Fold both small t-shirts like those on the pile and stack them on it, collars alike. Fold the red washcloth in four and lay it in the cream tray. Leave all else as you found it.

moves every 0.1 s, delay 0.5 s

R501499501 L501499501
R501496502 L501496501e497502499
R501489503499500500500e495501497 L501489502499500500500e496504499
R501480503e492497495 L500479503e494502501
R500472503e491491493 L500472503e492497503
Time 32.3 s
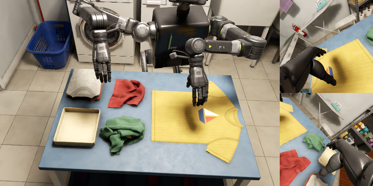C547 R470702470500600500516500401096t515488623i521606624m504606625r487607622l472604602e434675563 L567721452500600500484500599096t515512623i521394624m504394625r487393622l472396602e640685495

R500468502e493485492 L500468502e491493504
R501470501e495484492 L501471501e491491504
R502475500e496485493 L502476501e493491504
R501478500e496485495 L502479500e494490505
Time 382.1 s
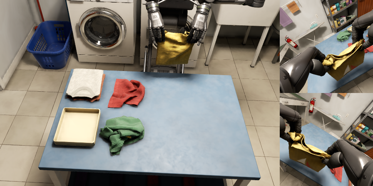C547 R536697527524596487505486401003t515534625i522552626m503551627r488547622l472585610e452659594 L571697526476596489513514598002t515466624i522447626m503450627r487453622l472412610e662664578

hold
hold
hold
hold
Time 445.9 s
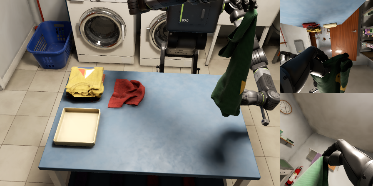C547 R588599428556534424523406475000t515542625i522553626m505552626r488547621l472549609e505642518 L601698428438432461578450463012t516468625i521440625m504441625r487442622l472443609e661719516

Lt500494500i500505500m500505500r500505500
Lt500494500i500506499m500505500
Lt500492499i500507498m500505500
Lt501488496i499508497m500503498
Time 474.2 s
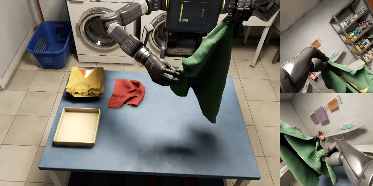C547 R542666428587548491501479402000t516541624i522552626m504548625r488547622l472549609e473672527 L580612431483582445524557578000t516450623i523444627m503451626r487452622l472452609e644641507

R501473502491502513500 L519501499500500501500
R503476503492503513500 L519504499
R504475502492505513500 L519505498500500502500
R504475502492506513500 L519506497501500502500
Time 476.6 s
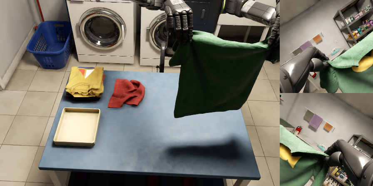C547 R544626427519581445513442419000t516542624i522552626m504547625r488547622l472549609e488633531 L613626424476581447520557579000t516450623i523444627m503451626r487452622l472452609e669657507

L499499501
hold
hold
hold
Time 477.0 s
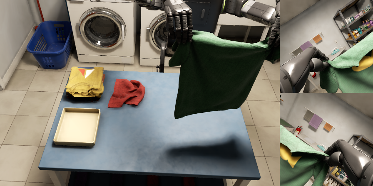C547 R544626427519581445513442419000t516542624i522552626m504547625r488547622l472549609e487633531 L613626424476581447520557579000t516450623i523444627m503451626r487452622l472452609e669657507

hold
hold
hold
hold
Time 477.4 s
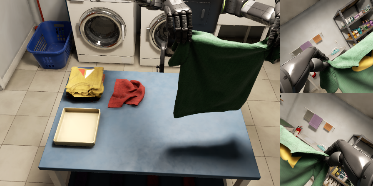C547 R544626427519581445513442419000t516542624i522552626m504547625r488547622l472549609e487633531 L613626424476581447520557579000t516450623i523444627m503451626r487452622l472452609e668657507

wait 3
R499502497e503499499 L501501497
R499505492 L501505493
R500510486 L502511486
R501515482 L503515482e498505498
R501521477500500501500 L504520476
R500526474 L504525474499499499500
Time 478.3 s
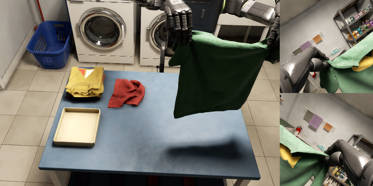C547 R544626426519581445513442419000t516542624i522552626m504547625r488547622l472549609e488633531 L613626423476581447520557579000t516450623i523444627m503451626r487452622l472452609e668657507

R500529474 L503530474
R499532476500501500500 L503532477
R499534480 L502534480
R499536484e505515490 L500535484
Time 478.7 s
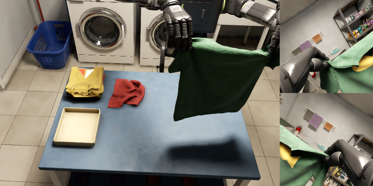C547 R544632419519582445514443419000t516542624i522552626m504547625r488547622l472549609e491636527 L614632416476582447520557579000t516450623i523444627m503451626r487452622l472452609e667659506

R499537487 L499537486
R499538490499500500500 L499538489
R500539496 L500539496
R499539504499500500500 L500538505
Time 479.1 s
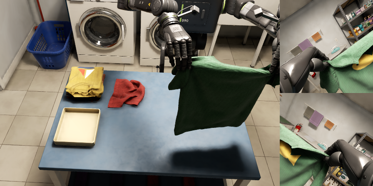C547 R544645409518582446514443419000t516542624i522552626m504547625r488547622l472549609e495643521 L615645406477581447520558579000t516450623i523444627m503451626r487452622l472452609e666666505

R500534517 L501534517499500500500e522524510
R501528529498499500500 L501528528498501500500
R501524536497498500500 L501524535497502501500
R500524536497498499500 L501523536497502501500
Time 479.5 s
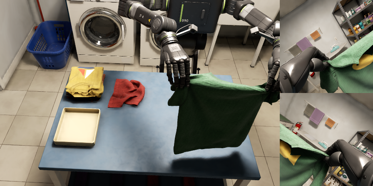C547 R543660404518582445514443419000t516542624i522552626m504547625r488547622l472549609e494649519 L615660401477581447520558579000t516450623i523444627m503451626r487452622l472452609e667674504

R500526534498498499500e474517513 L501526534498502501500
R501527533498499499500 L501527533498502500500
R501527533498498500500 L501527532498502500500
R501527533497498500500 L502527533498502501500
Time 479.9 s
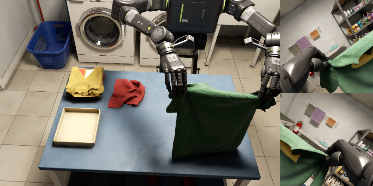C547 R544672413519580443515441421000t516542624i522552626m504547625r488547622l472549609e483654523 L615672410476580445521560577000t516450623i523444627m503451626r487452622l472452609e677684509

R500526533497498499500 L502527533498502501500
R501526533497498499500 L501527533498502501500
R501526533498498499500 L501526532498502501500
R501527533498497500500e485519515 L501526533498502501500
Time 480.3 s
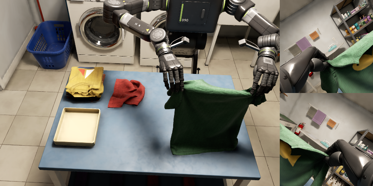C547 R544683426521578441515438423000t516542624i522552626m504547625r488547622l472549609e473662528 L615683422474578443522563575000t516450623i523444627m503451626r487452622l472452609e686693517

R500527532 L501526533498503500500
R500527532499497500500 L501527533499503500500
R501526532499497499500 L501527532499503500500
R501526532499497499500 L501527532e515507526
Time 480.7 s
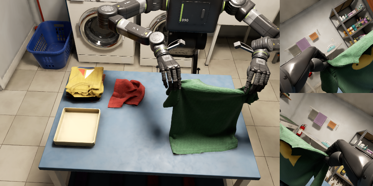C547 R545693438523575438517435426000t516542624i522552626m504547625r488547622l472549609e466672534 L616693435472576441523565572000t516450623i523444627m503451626r487452622l472452609e694701527

R501526532500497500500 L501526532500503500500e515505527
R500527532500497500500 L501526532500504500500e514504527
R501527532500496500500 L502526531500504500500
R501528532500496500500 L502528532500504500500
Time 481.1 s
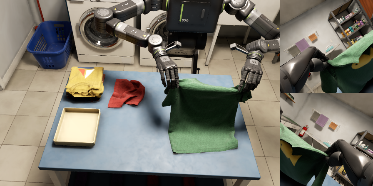C547 R545704450525574438519433428000t516542624i522552626m504547625r488547622l472549609e461680540 L617704447469574440525567570000t516450623i523444627m503451626r487452622l472452609e700706537

R501527532500495500500e492512518 L502527532500504500500
R500527532500495500500 L501527532500505500500
R500527532500495500500 L501526531500505500500
R501526532500495500500 L501526531501505500500
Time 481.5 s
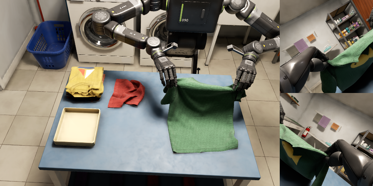C547 R546715463528574439522433429000t516542624i522552626m504547625r488547622l472549609e457687547 L617715459467574441528567569000t515450623i523444627m503451626r487452622l472452609e705708548

R501526532501494500500 L501526532501506500500
R500525531501494501500 L501526532501506500500
R501525532502494501500 L502526533502506499500
R500524532503494501500 L502525532503506498500
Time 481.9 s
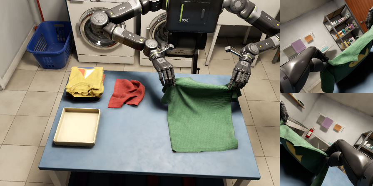C547 R546725475532574440526433431000t515542624i522552626m504547625r488547622l472549609e454692554 L618725472463574443532567567000t515450623i523444627m503451626r487452622l472452609e709710559

R500521528503495502500e496500513 L501521528503505498500
R500518524503495502500 L501518523503505498500
R501514518503496501500 L500513518503504498500
R500510513503497501500 L501510513503503498500
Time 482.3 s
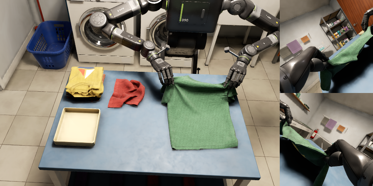C547 R547736488536575444532434432000t515542624i522552626m504547625r488547622l472549609e452696562 L618736484459575447537566565000t515450623i523444627m503451626r487452622l472452609e711710570

R500504506
L500501502
hold
R500500499
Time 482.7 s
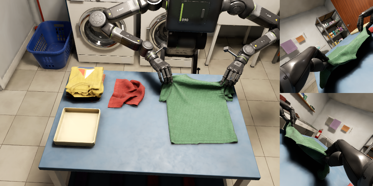C547 R547744498538578450538437432000t515542624i522552626m504547625r488547622l472549609e450696567 L619744495458578453544562565000t515450623i523444627m503451626r487452622l472452609e713708577

hold
hold
L500500499
R500500498 L501501498
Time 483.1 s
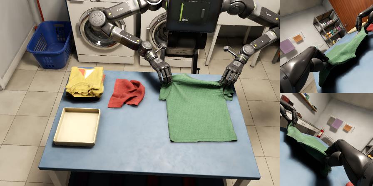C547 R547744500538578451539438432000t515542624i522552626m504547625r488547622l472549609e450696568 L619744496458579454544561565000t515450623i523444627m503451626r487452622l472452609e713707577

L501501497
R500500498
hold
hold
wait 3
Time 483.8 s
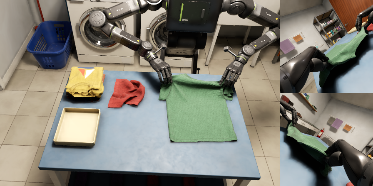C547 R547745499538578451539438432000t515542624i522552626m504547625r488547622l472549609e450697567 L619745496459579454544561565000t515450623i523444627m503451626r487452622l472452609e713707577

R500502499 L500501500
R500504499501500500500 L500504500
R500507500 L500507500
R500510500502500501500 L500510499501500499500
R500513499 L500513499502500499500
R500515499502499501500 L499515499502501498500e499503495
R500517500502499501500 L499516500502501499500e498504497
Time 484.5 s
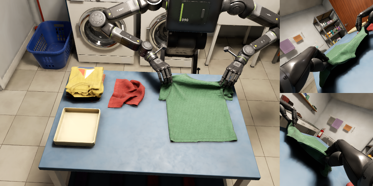C547 R547746499538579451539439431000t515542624i522552626m504547625r488547622l472549609e450697567 L619745496458579454544561565000t515450623i523444627m503451626r487452622l472452609e713708578

R500517501502499501500 L500516501502501499500
R500513505501499501500 L500514505502502499500
R500510509501497501500 L501511509501503499500
R500505514 L501505513501503499500
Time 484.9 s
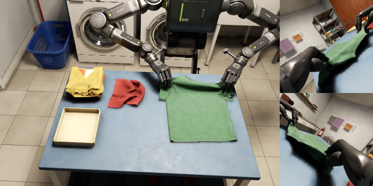C547 R547749499537580452539440430000t515542624i522552626m504547625r488547622l472549609e451699566 L619750496459580456545560566000t515450623i523444627m503451626r487452622l472452609e712710577

R500502515500497500500 L501502515500503500500
R500500515500497500500 L500500515500503500500
R500500512500497500500 L500500512
R500500509 L500499509500502500500
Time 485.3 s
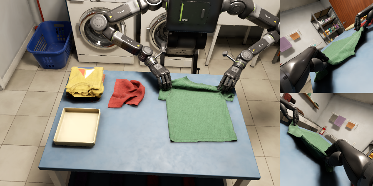C547 R547756500537581455541442430000t515542624i522552626m504547625r488547622l472549609e452701567 L619756497459581458547558567000t515450623i523444627m503451626r487452622l472452609e711711578

R500500506 L501500506
R500499502500499500500
hold
R500500499
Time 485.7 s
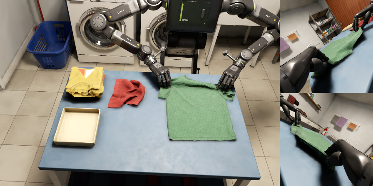C547 R547757506538581456544442431000t515542624i522552626m504547626r488547622l472549609e451700570 L619757503458581460550558565000t515450623i523444627m503451626r487452622l472452609e712710583

hold
hold
hold
hold
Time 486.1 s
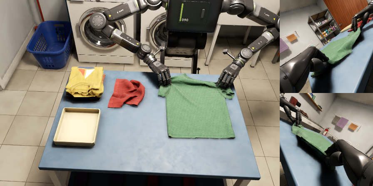C547 R547757509539581457545442432000t515543624i522552626m504547626r488547622l472549609e450700571 L619757505457581460551558564000t515450623i523444627m503451626r487452622l472452609e712710584

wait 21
R499498500t506540475i496472486m501488493r500501500l500501501 L500498500t506465476i495528487m502512492l500499500
R499497501t503524487i498486493m501499496r499508501l499507501 L501496501t503482489i497518492m502502496r500493501l499494500
R499495501t501498498i499506500m500512499r499518502l499516501 L501496501t500509500i498499498m500489499r500486500l498484501
R499496501t500484500i499514500m499514500r500518500l500521500 L501496501t498523502i497489498m499484499r500484500l499483501
R498496501t499481501i499515498m499517500r501513499l501513499 L502496500t498527503i496488498m500483500r501490499l501489500
R497497501t499484502i499511499l501506499 L502496501t499522502m500489500r500492500l501493499
R497497501t500495501i499504500m500505500l501501500 L502497502t500507501i499497500m500497501l501496499
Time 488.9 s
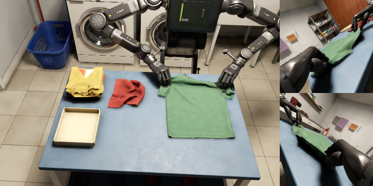C547 R547756509539581457545442432000t515542624i523552626m505549626r487549622l472551610e450700572 L619756505457581460551558564000t517450622i525444627m505449626r487451622l472450609e712709585

R498498502 L502498502t500499500r500497500
Ri500499500 Lt500497500i500501500m500502500
Rt500501500
R499500499
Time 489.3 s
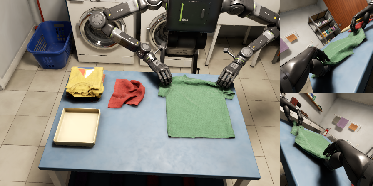C547 R547755509539582457545443432023t515528624i522566625m504565625r487567622l472569609e449699573 L620755506458581460551558564023t515472624i521433625m504433625r488436621l472434610e713708585

hold
hold
hold
hold
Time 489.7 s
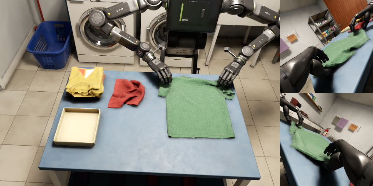C547 R546754510539581457545442432027t515526624i521567625m504568625r488568622l472570610e449698573 L621754507457581460551558564026t515474624i521432625m504433625r488432621l472430609e713707586

Le499502502
Le497506506
Re500498496 Le496508509
Le496508509
Le495508508
Le495508508
Le495508508
Le495508508
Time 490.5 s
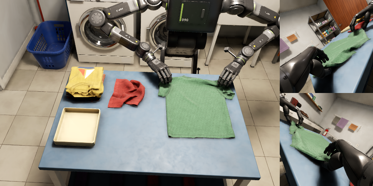C547 R546754510539581457545442432027t515526624i521567625m504568625r488568622l472570610e449698573 L621754507457581460551558564026t515474624i521432625m504433625r488432621l472430609e712709588

Le495508508
Le494508508
Le494508508
Le493509509
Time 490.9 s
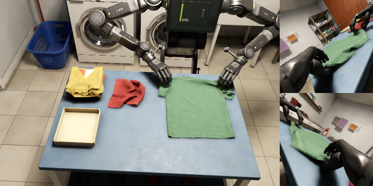C547 R546754510539581457545442432027t515526624i521567625m504568625r488568622l472570610e449697573 L621754507457581460551558564026t515474624i521432625m504433625r488432621l472430609e710712591

Le492510510
Le491511511
Le489513511
Le487515513
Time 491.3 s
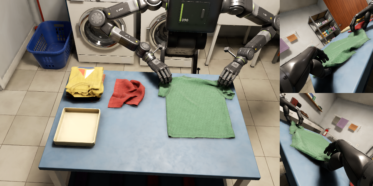C547 R546754510539581457545442432027t515526624i521567625m504568625r488568622l472570610e449697573 L621754507457581460551558564026t515474624i521432625m504433625r488432621l472430609e708715594

Le484517515
Le479520517
Le473524519
Rt500497500i500503500m500502500r500502500l500503500 L501500499t500503500i500498500m500497500r500497500l500497500e469526520
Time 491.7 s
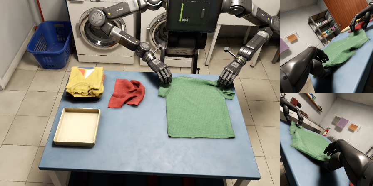C547 R546754510539581457545442432027t515526624i521567625m504568625r488568622l472570610e449697573 L621754507457581460551558564026t515474624i521432625m504433625r488432621l472430609e705719598

R497499501t500492500i500508500m500508500r500508500l500509500 L503499501t500508500i500492500m500492500r500492500l500491500e480515515
R494499504501499500500t500492500i500508500m500508500r500508500 L507499504501501499500t500508500i500492500m500492500r500492500e497499509
R489497508502499501500 L512497507e514482504
R486495510502498502500 L516496509502502498500e521474503
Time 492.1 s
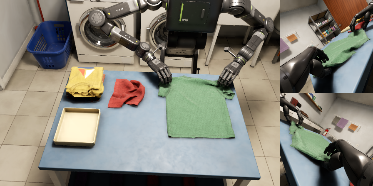C547 R546754510539581457545442432027t515526624i521567625m504568625r488568622l472570610e449697573 L621754507457581460551558564026t515474624i521432625m504433625r488432621l472430609e697727604

R482489510504496504500 L519490508504504496500e522474501
R479484508506494505500 L521484507506506494500e520475496
R482483505507495506500 L517482504506506494500e518478493
R488485503505496505500 L511485501505504494500e516482491
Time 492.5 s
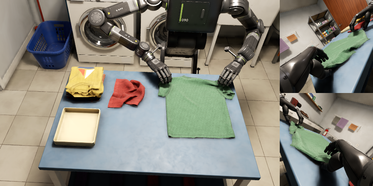C547 R544754511539582458546443432041t515519624i521575625m504575625r488576622l472578610e448695575 L622754508458582461551557564041t515481624i521425625m504425625r488425622l472422609e694728609

R492486501504496505500 L507487500504503495500e513486490
R493487501504497505500 L507487500504503495500e511488490
R493486499504497505500 L507486500504503495500
R495486499504497505500 L507486498503503495500
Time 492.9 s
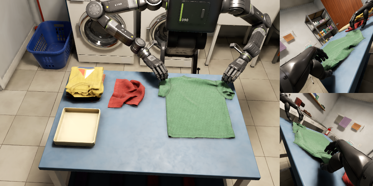C547 R537750516537586465553450431043t515518624i521576625m504576625r488577622l472578610e445685584 L630750512460586468558551564043t515482624i521424625m504424625r488424622l472422609e702718608

R496485498504497504500 L506486497503503495500
R497486498504497504500 L506486497503503495500
R497485498504496505500 L507484495503503494500
R497481496505494507500 L509480490504504493500
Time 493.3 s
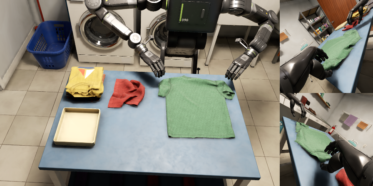C547 R533745517532590471559457431043t515518624i521576625m504576625r488577622l472578610e444680587 L633745513465590475564543564043t515482624i521424625m504424625r488424622l472422609e707713604

R497477493505493508500 L510477483505505492500
R497477489505493507500 L509477477504505493500
R498479487504494506500 L508478474504504493500
R498481486503495505500e501493481 L506481472503503494500
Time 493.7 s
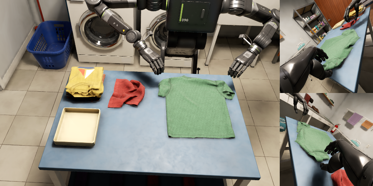C547 R532739516528593477564464432043t515518624i521576625m504576625r488577622l472578610e444678589 L636739512471593479569536563043t515482624i521424625m504424625r488424622l472422609e711708599

R499483486503496505500e502492480 L504483472502502495500
R498486487502497504500e502492483 L502486474501502497500
R499490489501497503500 L502489478501501498500
R500492491 L501493483500501498500
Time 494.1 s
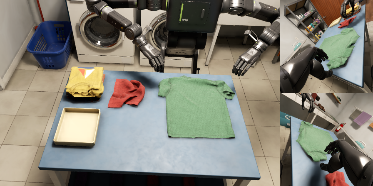C547 R530730513519597485573476436043t515518624i521576625m504576625r488577622l472578610e444677585 L640730505480597487577524559043t515482624i521424625m504424625r488424622l472422609e717697584

R500494494 L500495488
R500497497
hold
hold
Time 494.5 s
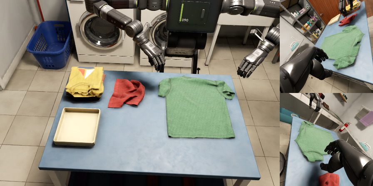C547 R529725509515598489577482439043t515518624i521576625m504576625r488577622l472578610e445674579 L642725496484598490580519558043t515482624i521424625m504424625r488424622l472422609e719678571

R500500500501500500500
hold
hold
L500500501
